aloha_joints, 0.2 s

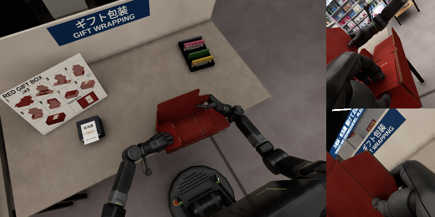R joints 10 12 -5 71 124 -47 -30, 512 -119 912, 16 99 3, 96 -16 21, 0, tips 16 42 123, 21 56 124, 5 51 124, -12 48 119, -27 52 109. L joints 41 50 -65 92 119 -48 -78, 398 129 860, 1 -36 -93, -7 93 -36, 31, tips 17 -32 121, 21 -77 125, 4 -80 124, -12 -81 121, -27 -82 109. Torso joints 368. Base. Camera 233 237 1818, 34 -18 -92, -44 -90 1
[0.721, 0.879, -1.138, 1.598, 2.073, -0.834, -1.367, 0.33, 0.017, -0.032, 0.121, 0.021, -0.077, 0.125, 0.004, -0.080, 0.124, -0.012, -0.081, 0.121, -0.027, -0.082, 0.109, 0.181, 0.217, -0.086, 1.245, 2.168, -0.818, -0.524, 0.00, 0.016, 0.042, 0.123, 0.021, 0.056, 0.124, 0.005, 0.051, 0.124, -0.012, 0.048, 0.119, -0.027, 0.052, 0.109, 0.368, 0.000, 0.000, 0.000]

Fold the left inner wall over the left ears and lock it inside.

[0.707, 0.859, -1.122, 1.568, 2.104, -0.866, -1.419, 0.10, 0.017, -0.041, 0.119, 0.021, -0.065, 0.124, 0.004, -0.071, 0.124, -0.012, -0.072, 0.121, -0.027, -0.074, 0.109, 0.180, 0.218, -0.090, 1.241, 2.163, -0.814, -0.520, 0.00, 0.012, 0.064, 0.113, 0.021, 0.050, 0.122, 0.005, 0.035, 0.114, -0.011, 0.044, 0.117, -0.027, 0.052, 0.109, 0.368, 0.000, 0.000, 0.000]
